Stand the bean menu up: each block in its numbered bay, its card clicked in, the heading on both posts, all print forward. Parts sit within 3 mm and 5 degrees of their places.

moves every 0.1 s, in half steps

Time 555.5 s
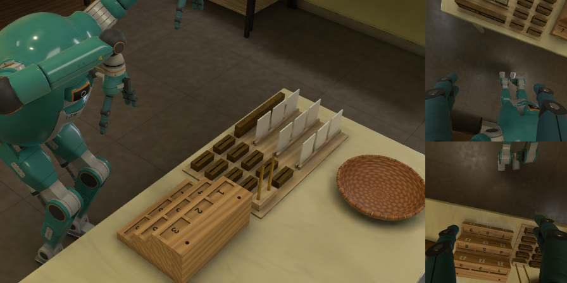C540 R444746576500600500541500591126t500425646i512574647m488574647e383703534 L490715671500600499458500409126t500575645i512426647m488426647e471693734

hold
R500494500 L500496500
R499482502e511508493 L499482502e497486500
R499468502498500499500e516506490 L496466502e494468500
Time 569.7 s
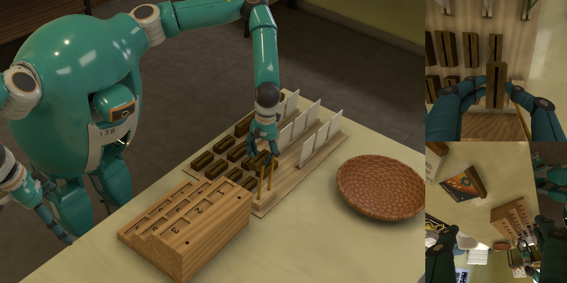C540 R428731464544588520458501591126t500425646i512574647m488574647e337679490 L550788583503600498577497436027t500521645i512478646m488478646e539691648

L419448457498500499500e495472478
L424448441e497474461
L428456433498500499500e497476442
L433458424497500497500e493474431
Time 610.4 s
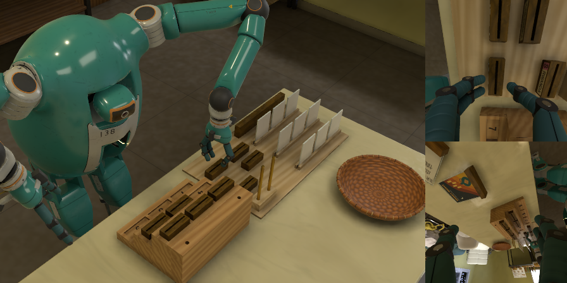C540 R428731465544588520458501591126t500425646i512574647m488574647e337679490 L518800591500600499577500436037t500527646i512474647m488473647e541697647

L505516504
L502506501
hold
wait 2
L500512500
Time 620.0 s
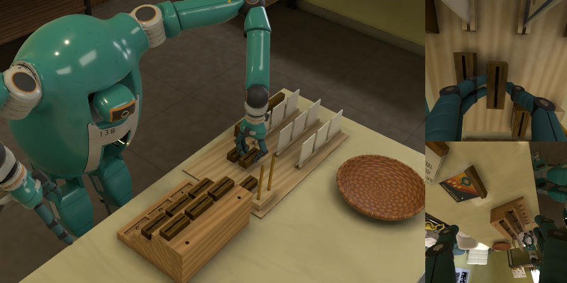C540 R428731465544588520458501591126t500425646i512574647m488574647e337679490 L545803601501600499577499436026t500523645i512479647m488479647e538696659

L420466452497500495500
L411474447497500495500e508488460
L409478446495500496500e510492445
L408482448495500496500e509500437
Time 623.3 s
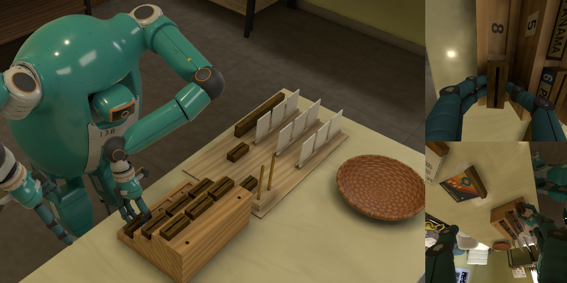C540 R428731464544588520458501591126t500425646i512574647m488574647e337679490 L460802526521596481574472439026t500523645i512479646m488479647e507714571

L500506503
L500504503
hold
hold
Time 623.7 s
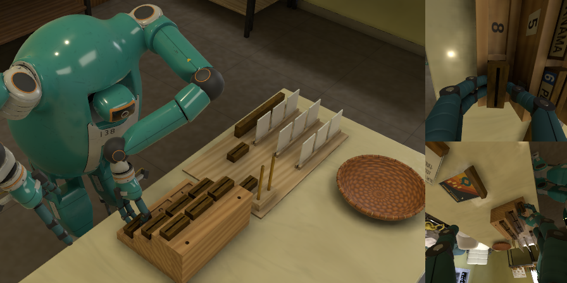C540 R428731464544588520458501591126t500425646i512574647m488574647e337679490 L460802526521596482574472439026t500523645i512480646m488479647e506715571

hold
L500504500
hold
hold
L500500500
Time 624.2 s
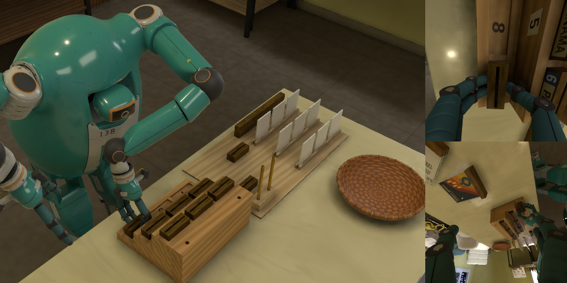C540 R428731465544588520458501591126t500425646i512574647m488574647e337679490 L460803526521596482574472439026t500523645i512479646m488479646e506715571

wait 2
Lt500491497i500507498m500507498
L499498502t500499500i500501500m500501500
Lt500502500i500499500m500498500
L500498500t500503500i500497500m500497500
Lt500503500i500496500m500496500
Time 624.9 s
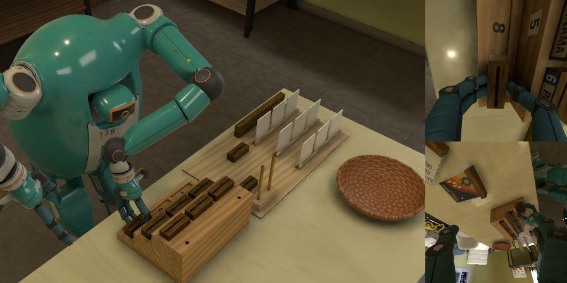C540 R428731465544588520458501591126t500425646i512574647m488574647e337679490 L460803526521596482574472439031t500526646i512478647m488477647e506715571

hold
hold
hold
hold
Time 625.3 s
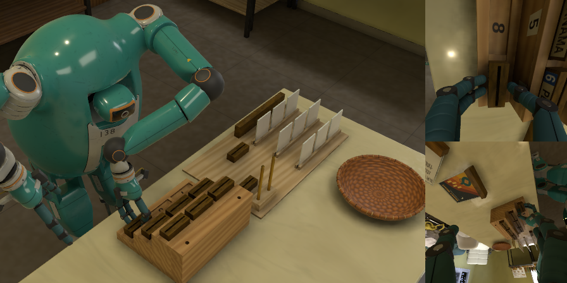C540 R428731465544588520458501591126t500425646i512574647m488574647e337679490 L460803526521596482574472439035t500527646i512475647m488475647e506715571

L500498500
L499494502
L497488503
L497484503
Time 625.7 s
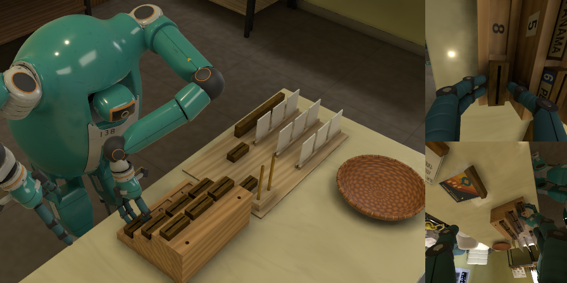C540 R428731465544588520458501591126t500425646i512574647m488574647e337679490 L460801526521596482574472439036t500528646i512475647m488475647e507714571

L495478503m500499500
L496472507i500499500
L510468522502500501500e516470511
L527466539503500503500
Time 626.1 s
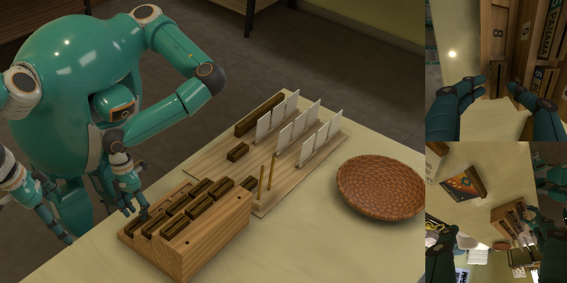C540 R428731464544588520458501591126t500425646i512574647m488574647e337679490 L459797528521596482574472439036t500528646i512474647m488474647e508710572

L550466556506500505500
L568468568506500508500
L581470569506500508500
L587470564506500505500e572462591
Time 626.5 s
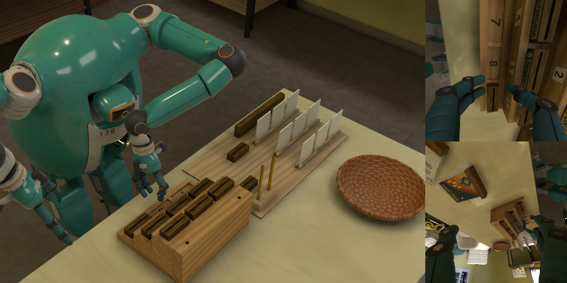C540 R428731465544588520458501591126t500425646i512574647m488574647e337679490 L473789542516598485575478438037t500528646i512474647m488474647e523703586

L590474561506500505500e564462597
L591478557508500507500e556468603
L594486557508500507500e548478610
L597492556508500507500e540482610
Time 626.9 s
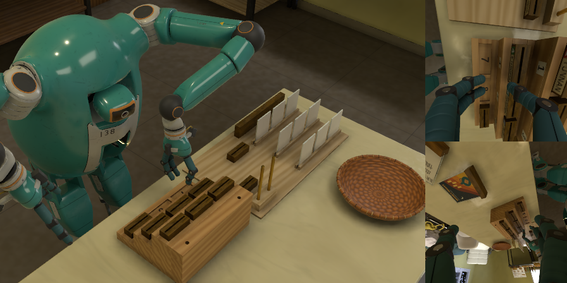C540 R428731465544588520458501591126t500425646i512574647m488574647e337679490 L493784554512599489576484437037t500528646i512474647m488474647e535696608

L595502558506500508500e530488607
L596508553506500508500
L597516549508500507500
L599526545508500507500
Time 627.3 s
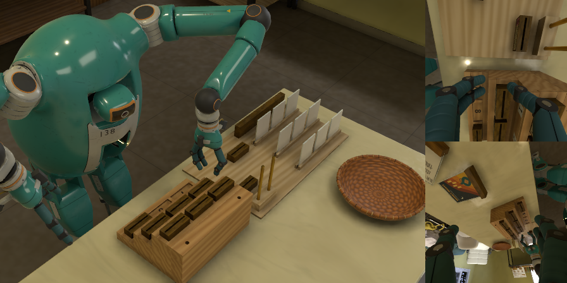C540 R428731465544588520458501591126t500425646i512574647m488574647e337679490 L514785566506600494577492436037t500528646i512474647m488474647e540695630

L601536536506500505500
L600542525506500505500
L590548514506502505500
L576550507e503524497
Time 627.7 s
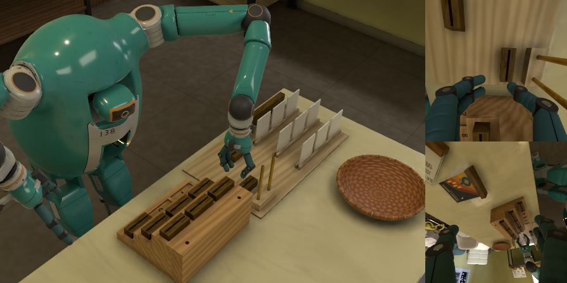C540 R428731465544588520458501591126t500425646i512574647m488574647e337679490 L534794572501600499577498436037t500528646i512474647m488474647e542700638

L548544502502500501500
L525534498
L508520499
L503506500
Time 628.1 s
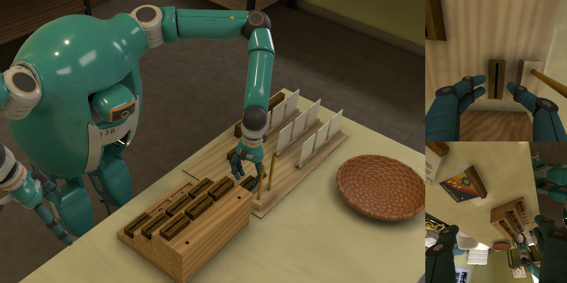C540 R428731465544588520458501591126t500425646i512574647m488574647e337679490 L541802572500600500577500436037t500528646i512474647m488474647e542704637

L501500498500500500500
hold
L500500500
hold
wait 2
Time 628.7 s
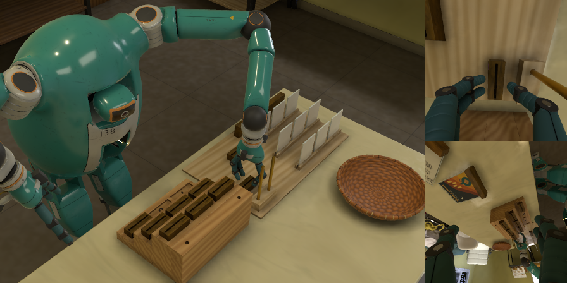C540 R428731465544588520458501591126t500425646i512574647m488574647e337679490 L542802572500600500577500436037t500528646i512474647m488474647e542704637

L500510500
L500520500
L497526500
L498524499t500495500i500504500m500505500
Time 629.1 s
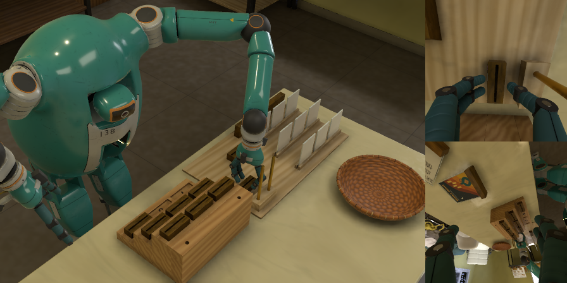C540 R428731465544588520458501591126t500425646i512574647m488574647e337679490 L541805572500600500577500436037t500528646i512474647m488474647e542707636

L500518500t500494500i500505500
L502510501t500494500i500505500m500505500
L500504500t500499500i500505500m500506500
Lt500496498i500503499m500503499
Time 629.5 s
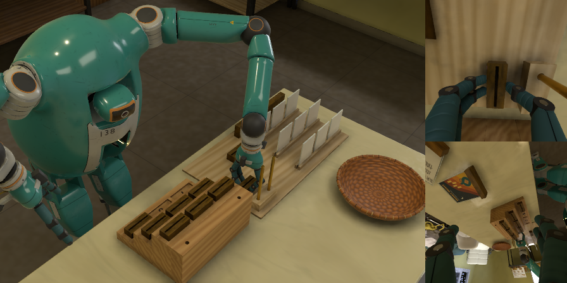C540 R428731465544588520458501591126t500425646i512574647m488574647e337679490 L541808572500600500577500436029t500524646i512478647m488478647e542708635

Lt500489496i500507497m500507497
Lt500482493i500510496m500511496
Lt500482493i500512496m500512496
L500492500t500483494
L498480499m500513496
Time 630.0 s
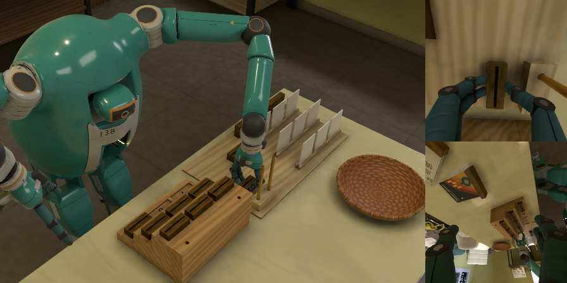C540 R428731465544588520458501591126t500425646i512574647m488574647e337679490 L541807572500600500577500436027t500522645i512478646m488478646e542708635

L490456499
L477436499498500499500
L457424498498500496500
L439422495497500495500e495450509
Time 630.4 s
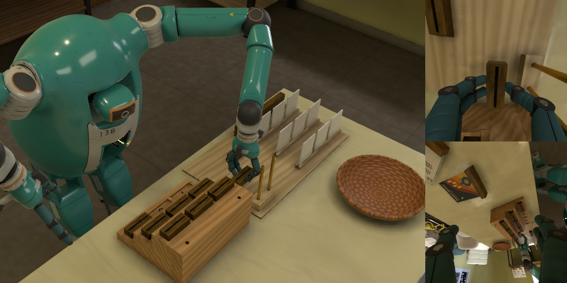C540 R428731465544588520458501591126t500425646i512574647m488574647e337679490 L536795572502600499577498436027t500522645i512478646m488478646e542701638

L423426489494500495500e493452496
L415438483494500492500
L407454473494500492500
L401470468494500492500
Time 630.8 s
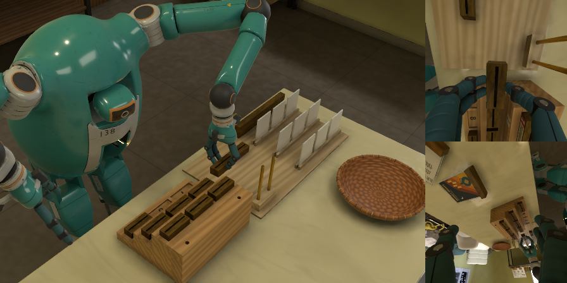C540 R428731465544588520458501591126t500425646i512574647m488574647e337679490 L519782568508600494576490436027t500522645i512478646m488478646e540693635

L401488462492500491500
L402504458491500492500e486508406
L406520453492500493500e478518394
L410530452492500493500e470530387
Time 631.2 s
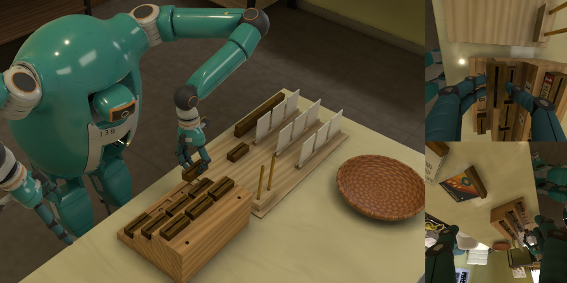C540 R428731465544588519458501591126t500425646i512574647m488574647e337679490 L498782559514598488575482437026t500522645i512478646m488478646e537694615

L414540450492500493500e462542388
L418546448492500493500
L431546449494500492500
L444550458495500493500
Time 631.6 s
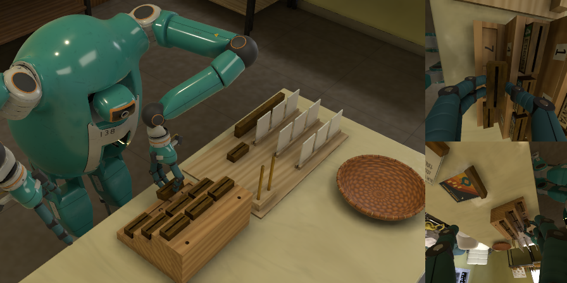C540 R428731464544588519458501591126t500425646i512574647m488574647e337679490 L481791548519597483574474438026t500522645i512478646m488478646e528704593

L465546473
L485534487497500500500
L495518496
L498506499
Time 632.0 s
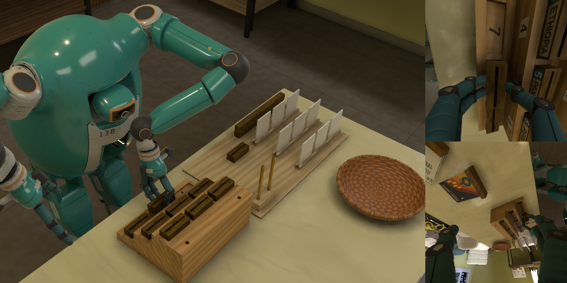C540 R428731465544588520458501591126t500425646i512574647m488574647e337679490 L476798544521596482574472439026t500522645i512478646m488478646e524711587

hold
hold
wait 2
L500508500
L500514500e495504496
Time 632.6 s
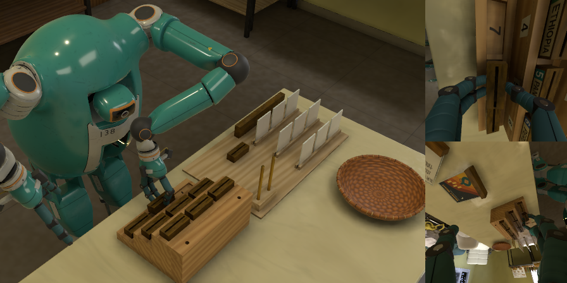C540 R428731465544588520458501591126t500425646i512574647m488574647e337679490 L476799544521596482574472439026t500522645i512478646m488478646e524712587

L500516500
L500514500
L500512500
L500506500
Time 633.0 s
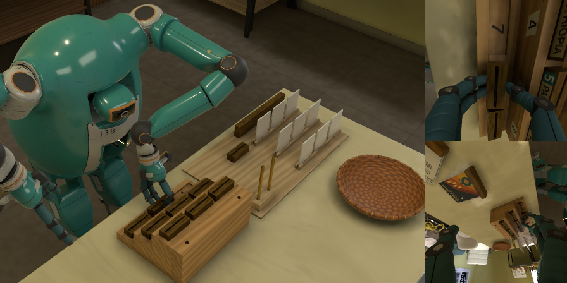C540 R428731465544588520458501591126t500425646i512574647m488574647e337679490 L476802544521596482574472439026t500522645i512478646m488478646e523713586

L500504500
hold
L500500500
hold
Lt500488496i500509497m500510497
L500498500t500496499i500503499m500503499
Lt500501500i500499500m500499500
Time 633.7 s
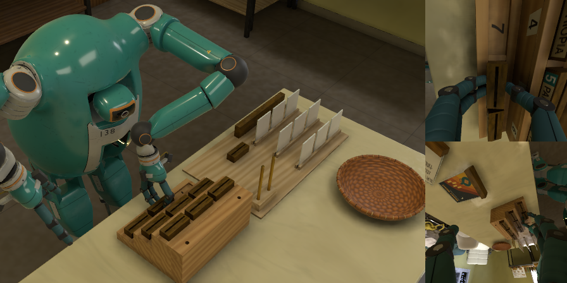C540 R428731465544588520458501591126t500425646i512574647m488574647e337679490 L476803544521596482574472438027t500522645i512478646m488478646e523714586

L500498500t500502500i500498500m500498500
Lt500503500i500497500m500497500
hold
hold
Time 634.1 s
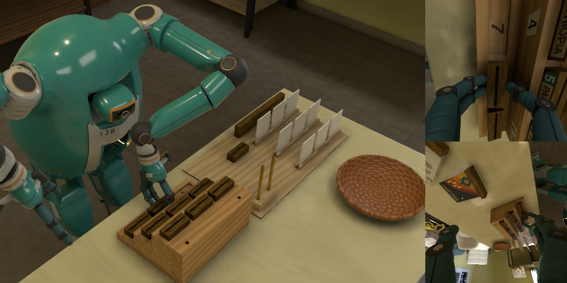C540 R428731465544588520458501591126t500425646i512574647m488574647e337679490 L476802544521596482574472439033t500525645i512475646m488475647e523713586

hold
hold
L499496502
L499492502
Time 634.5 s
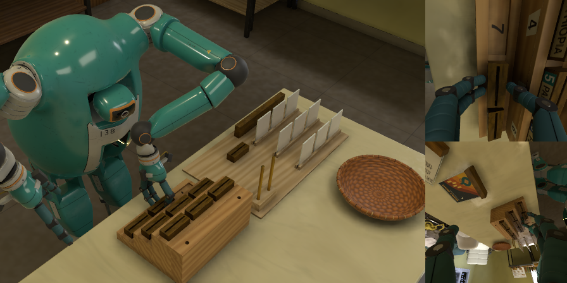C540 R428731465544588520458501591126t500425646i512574647m488574647e337679490 L476802544521596482574472439035t500526645i512474646m488474647e523713586

L497488503
L496486502
L495478503t500501500
L498470506
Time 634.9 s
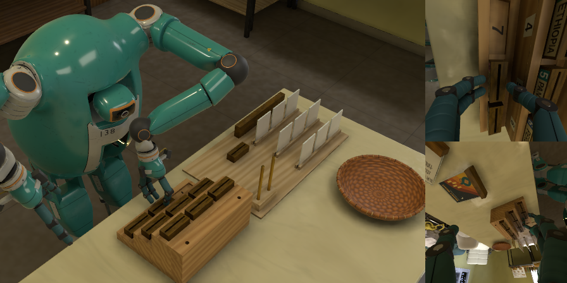C540 R428731465544588520458501591126t500425646i512574647m488574647e337679490 L475799545521596482574472439035t500526645i512474646m488474647e523711586

L514460512502502501500m500499500
L533454520503502503500t500501500e528454538
L557460538505500504500e542452565
L571474555505498507500i500499500e552462590
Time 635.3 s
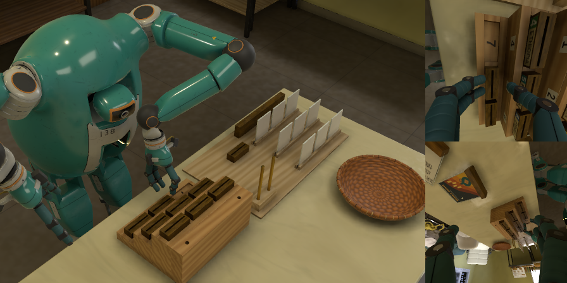C540 R428731464544588520458501591126t500425646i512574647m488574647e337679490 L481790550519597483574475438036t500527645i512474646m488474647e529703594

L575486569506500508500e552474605
L571496577508500507500e544482609
L569502580508500507500e534484611
L565508582508500507500e526486611
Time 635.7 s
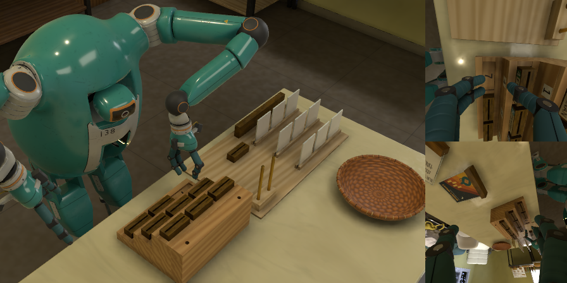C540 R428731465544588519458501591126t500425646i512574647m488574647e337679490 L497788565514598487575481437037t500527645i512473646m488474647e539698618

L563512583506500508500e517490612
L565512582505500507500e507488614
L566516580508500507500e500490608
L567516578508500507500e491490603
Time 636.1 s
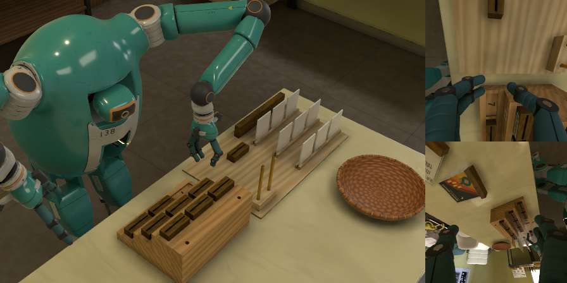C540 R428731465544588520458501591126t500425646i512574647m488574647e337679490 L511791583509599492576488436037t500527645i512473646m488473647e541696642

L567520578508498507500e486492596
L568518577506500505500e481492589
L568518577506500505500e478494581
L567518576506500505500e477496573
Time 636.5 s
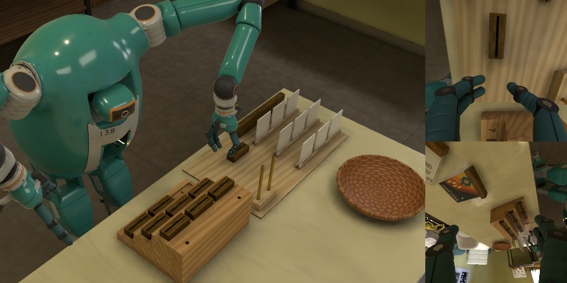C540 R428731465544588520458501591126t500425646i512574647m488574647e337679490 L525795600504600496577495436037t500527645i512473646m488473647e537694662

L562516569505500504500e479492556
L551520560505500504500
L536522538503500503500
L519524521
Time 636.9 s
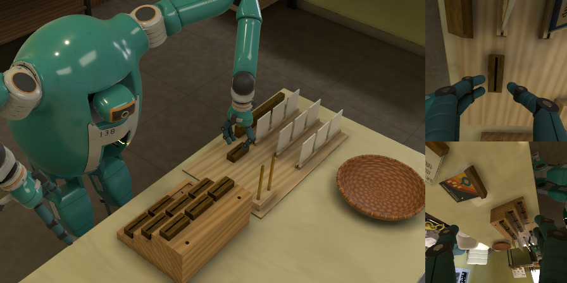C540 R428731465544588520458501591126t500425646i512574647m488574647e337679490 L536799612501600499577499436037t500527645i512473646m488473647e533694671

L508516509
L503506503500500500500
hold
hold
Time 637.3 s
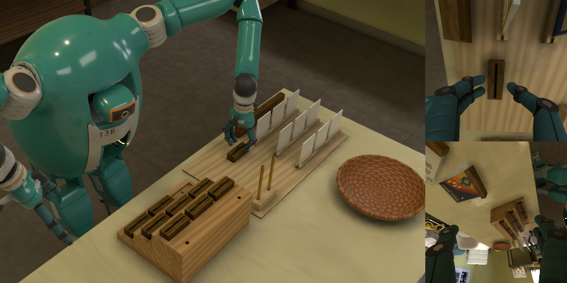C540 R428731465544588520458501591126t500425646i512574647m488574647e337679490 L537802613500600499577499436037t500527645i512473646m488473647e534695671

hold
L500510500
L500522500
L499526502
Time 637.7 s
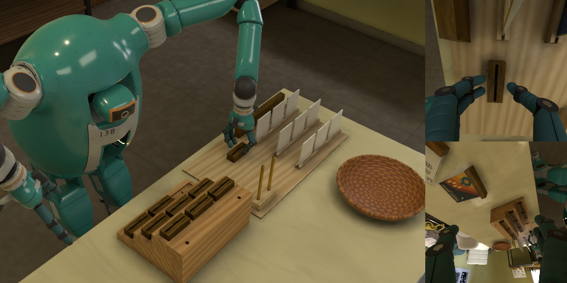C540 R428731465544588520458501591126t500425646i512574647m488574647e337679490 L537805614500600499577499436037t500527645i512473646m488473647e534696670

L500524500t500496500i500504500m500504500
L500518500t500495500m500505500
L500510500t500495500i500504500
L500504500t500495500i500504500m500505500
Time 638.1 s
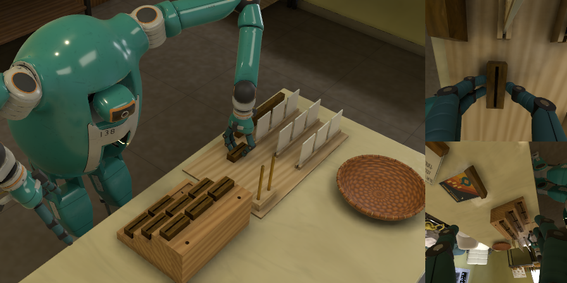C540 R428731465544588520458501591126t500425646i512574647m488574647e337679490 L537808614500600499577499436030t500523646i512477646m488477647e535698668

Lt500500499i500501500m500500499
Lt500494498i500504499m500505499
Lt500488496i500508498m500509497
Lt500483494i500512496m500513496
L500492500
L497484497i500512496m500513496
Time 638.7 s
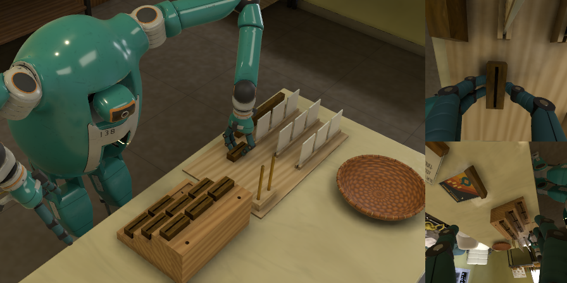C540 R428731465544588520458501591126t500425646i512574647m488574647e337679490 L537807614500600499577499436027t500522645i512478646m488478646e535698669

L486476483
L472472465498500499500
L455470445497500495500
L441470431495500493500e516496451
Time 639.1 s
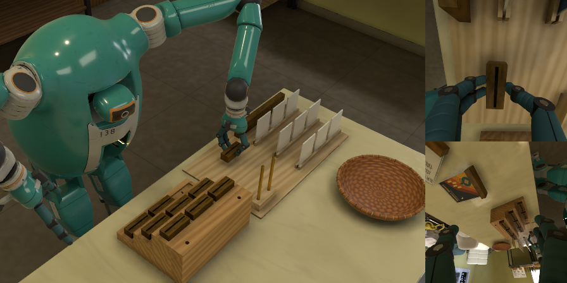C540 R428731465544588520458501591126t500425646i512574647m488574647e337679490 L530801605503600498577496436027t500522645i512478646m488478646e536697666

L433470424495500493500e521496436
L434470423492500493500e519498429
L433474424492500493500
L434470423492500493500
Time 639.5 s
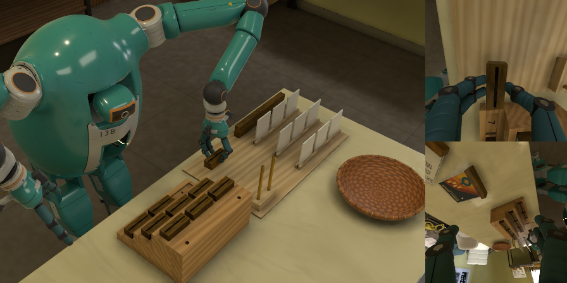C540 R428731465544588520458501591126t500425646i512574647m488574647e337679490 L515795588508599493576489436027t500522645i512478646m488478646e540696651

L432474423494500492500
L430478425492500491500e503508392
L429486423491500489500e494512384
L429496426491500489500e487522383
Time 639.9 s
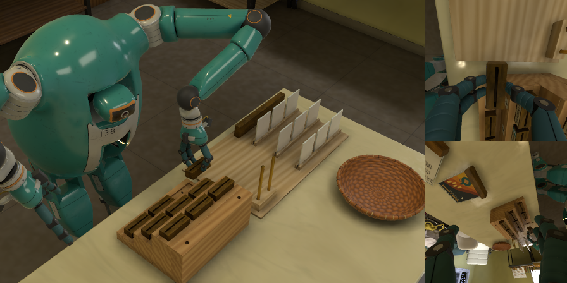C540 R428731465544588519458501591126t500425646i512574647m488574647e337679490 L501791572515598487575480437027t500522645i512478646m488478646e541699628

L437514435489500491500e480538394
L449534451491500492500e480548412
L471538470494500495500
L486532488497500497500
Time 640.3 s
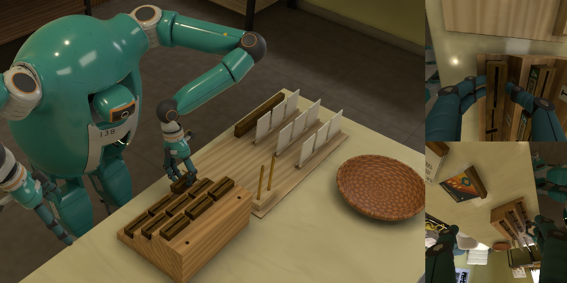C540 R428731464544588520458501591126t500425646i512574647m488574647e337679490 L491797563520596482574473438027t500522645i512478646m488478646e537707609

L497518497
hold
L500502500
hold
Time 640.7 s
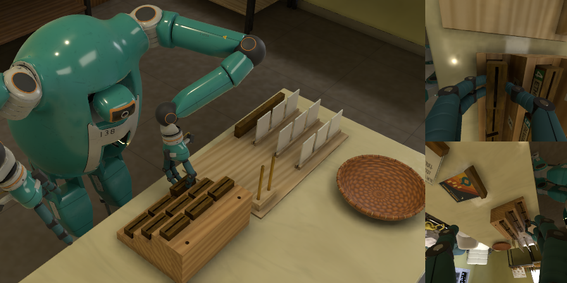C540 R428731465544588520458501591126t500425646i512574647m488574647e337679490 L491799562520596482574473438027t500522645i512478646m488478646e537710609

hold
hold
L499506502498500499500
L499514502
L499518502
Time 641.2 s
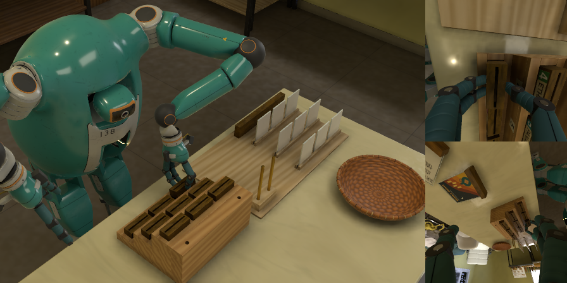C540 R428731465544588520458501591126t500425646i512574647m488574647e337679490 L491800563521596481574472439027t500522645i512478646m488478646e537711608

L500516500
L500512500
L500508500
hold
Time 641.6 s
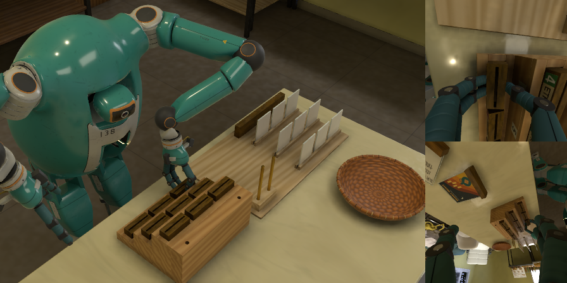C540 R428731465544588520458501591126t500425646i512574647m488574647e337679490 L491803562521596481574472439027t500522645i512478646m488478646e536714608

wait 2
Lt500492498i500506499m500506499
L499498502t500499500i500501500m500500501
Lt500501500i500498500m500498500
Lt500502500i500497500m500497500
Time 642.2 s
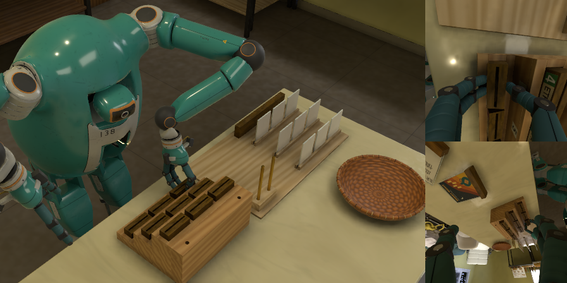C540 R428731465544588520458501591126t500425646i512574647m488574647e337679490 L491803563521596481574472439030t500524646i512477646m488477647e536714608

Lt500502499
hold
Lm500498500
L500496500
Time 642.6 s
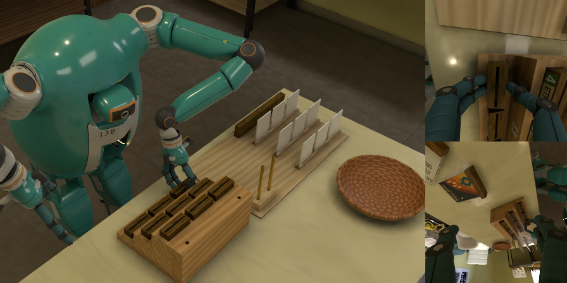C540 R428731465544588520458501591126t500425646i512574647m488574647e337679490 L491803563521596481574472439033t500526645i512475646m488475647e536714608

L499492502
L499488502
L497486503
L496478505e498480499
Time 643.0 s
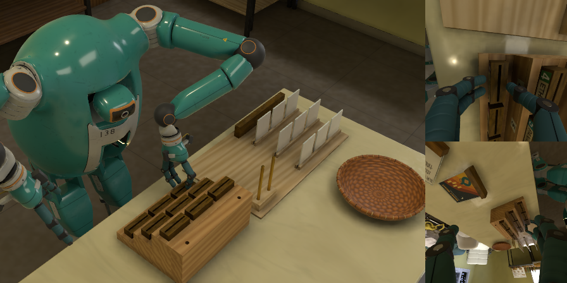C540 R428731465544588520458501591126t500425646i512574647m488574647e337679490 L490800563521596481574472439034t500526645i512475646m488474647e537712609

L496470505t500498501i500503500m500504500e500472503
L506462508502502507500t500490501i500510500m500511500e508460525
L516456511507502516500t500497500i500503500m500503500
L527446515510500522500t500498500i500502500m500502500
